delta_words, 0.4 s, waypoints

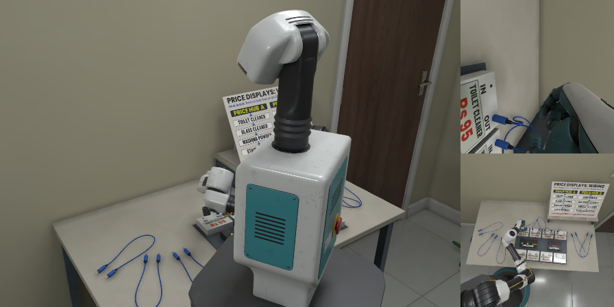R -32 788 1344, 42 69 59, -84 4 54, 9, tips 18 30 106, 18 64 108, 6 44 74, -10 40 66, -22 39 59. Base. Camera 899, 1 42 91, 100 -2 0

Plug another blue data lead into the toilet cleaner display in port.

R left 46 up 9 near 61 tipnear 14 ccw 24 open 1t500500500i500500501m500500500l500500499 B500500500
